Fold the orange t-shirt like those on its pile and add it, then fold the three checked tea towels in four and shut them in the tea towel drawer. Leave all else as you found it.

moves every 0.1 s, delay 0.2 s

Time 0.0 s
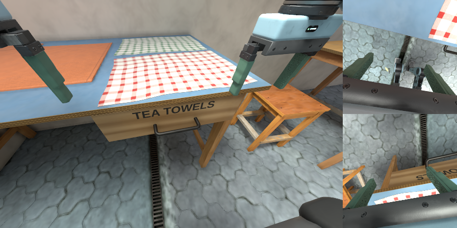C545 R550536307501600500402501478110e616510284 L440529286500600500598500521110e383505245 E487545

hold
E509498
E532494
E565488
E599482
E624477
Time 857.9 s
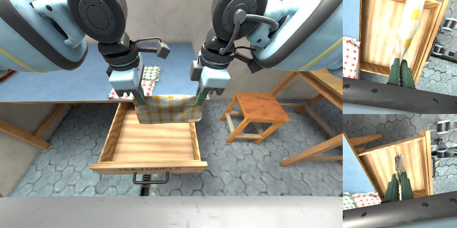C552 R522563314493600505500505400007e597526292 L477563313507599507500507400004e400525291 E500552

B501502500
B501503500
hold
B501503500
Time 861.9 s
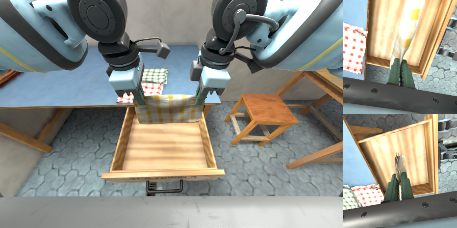C552 R522563313493600505500505400007e597526292 L477563313507599507500507400004e400525291 E500552

B500501499
B503506499
B507514499
B511522498
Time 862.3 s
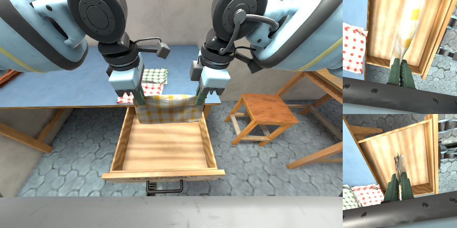C552 R522563314493600505500505400007e597526292 L477563313507599507500507400004e400525291 E500552

B514528498
B515530497
B514530497
B513526498
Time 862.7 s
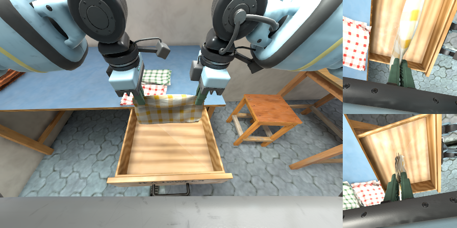C552 R522563314493600505500505400007e597526292 L477563313507599507501507400004e400525291 E500552

B510520499
B506512499
B503506499
B506506499
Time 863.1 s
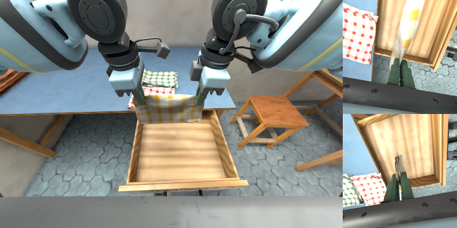C552 R522563313494600505500505400007e598526291 L477563313507599507500507400004e401525291 E500552

B514513498
B522522497
B528528497
B529530497
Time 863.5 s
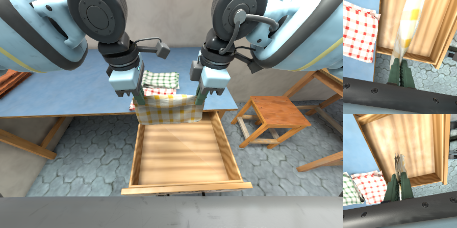C551 R522563314493600505500505400007e596526293 L476563313507599508501508400004e399526292 E500552

B528528497
B523523497
B516516498
hold
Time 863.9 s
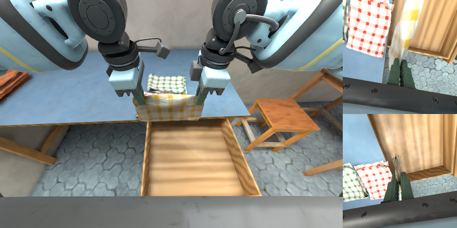C552 R522564313493600505500505400007e598526291 L477563313507599507500507400004e401525291 E500552

hold
hold
hold
hold
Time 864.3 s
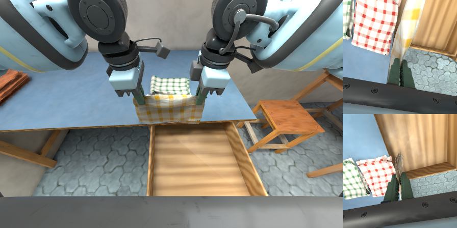C552 R522564313494600505500505400007e598526291 L477563313507599507500507400004e401525291 E500552

R499500501
hold
hold
hold
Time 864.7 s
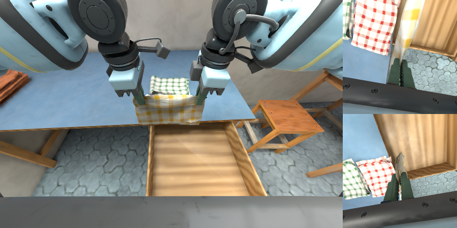C552 R522563313493600505500505400007e598526291 L477563313507599507500507400004e400525291 E500552

hold
hold
hold
hold
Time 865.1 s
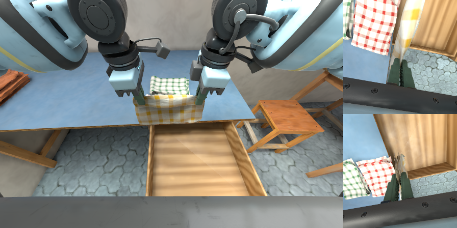C552 R522563313493600505500505400007e597526291 L477563313507599507501507400004e400525291 E500552

hold
hold
hold
hold
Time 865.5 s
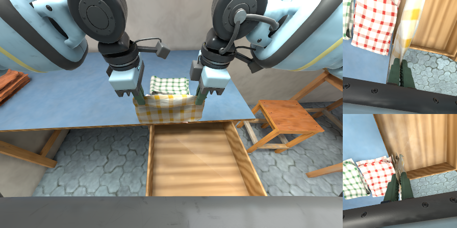C552 R522563314493600505500505400007e597526292 L477563313507599507501507400004e400525291 E500552

hold
hold
hold
hold
